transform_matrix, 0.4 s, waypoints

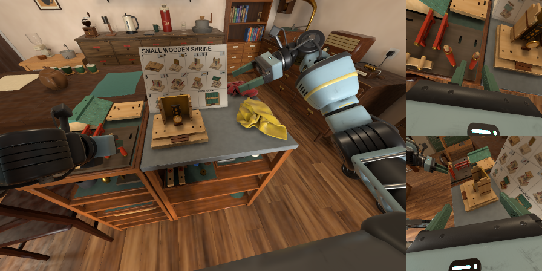R 657 -218 1028, 14 88 -45, 99 -16 -1, 110. L 532 217 914, 71 0 -71, 0 -100 0, 36. Base. Head -10 46. Camera 218 -14 1233, 68 -12 -72, -17 -98 0
right matrix: 0.080 0.987 0.136 0.657 0.438 -0.157 0.885 -0.218 0.895 -0.011 -0.445 1.028; gripper: 0.110
left matrix: 0.708 0.001 0.706 0.532 -0.001 -1.000 0.002 0.217 0.706 -0.002 -0.708 0.914; gripper: 0.036
base: 0.000 0.000 0.000
head: -0.175 0.803

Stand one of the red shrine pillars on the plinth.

right matrix: 0.080 0.987 0.136 0.657 0.438 -0.157 0.885 -0.218 0.895 -0.011 -0.445 1.027
left matrix: 0.707 0.000 0.707 0.531 -0.001 -1.000 0.001 0.217 0.707 -0.001 -0.707 0.893; gripper: 0.043
